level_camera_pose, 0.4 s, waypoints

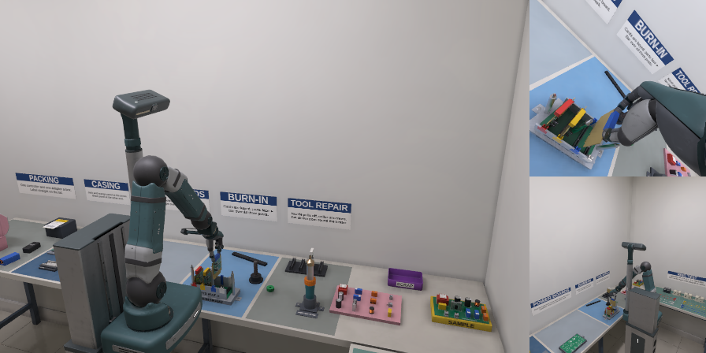R -216 783 1472, 2 100 0, 34 0 94, 22, tips 16 21 124, 16 71 125, 7 45 63. Base. Camera 969, -1 29 96, 100 3 0
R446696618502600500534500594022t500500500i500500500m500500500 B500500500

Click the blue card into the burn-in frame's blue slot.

R446700618503600500533499594007t501518496i502483496
